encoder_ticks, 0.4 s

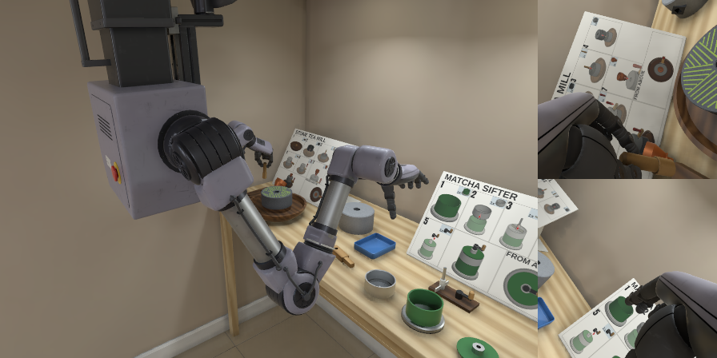R joints 18 13 129 20 -87 -10, 543 -279 288, 40 -4 -92, 87 35 36, 96, tips 15 -12 123, 26 105 124, 5 106 125, -16 106 122, -40 102 103. L joints 23 30 93 30 -69 -37, 608 469 166, 25 36 -90, -87 50 -4, 1, tips 14 -35 125, 22 -59 126, 5 -44 65, -12 -41 57, -27 -38 53. Torso joints 578. Base. Camera -211 -803 688, 51 78 -36, 83 -56 -3
2252,2196,3518,2277,1062,1933,96,15,-12,123,26,105,124,5,106,125,-16,106,122,-40,102,103,2306,2386,3104,2388,1261,1631,1,14,-35,125,22,-59,126,5,-44,65,-12,-41,57,-27,-38,53,578,0,0,2048

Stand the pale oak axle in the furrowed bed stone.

2252,2195,3518,2277,1062,1932,96,15,-12,123,26,105,124,5,106,125,-16,106,122,-40,102,103,2258,2255,3271,2255,1164,1690,0,16,-48,120,21,-48,121,5,-45,63,-12,-43,56,-27,-39,51,578,0,0,2048
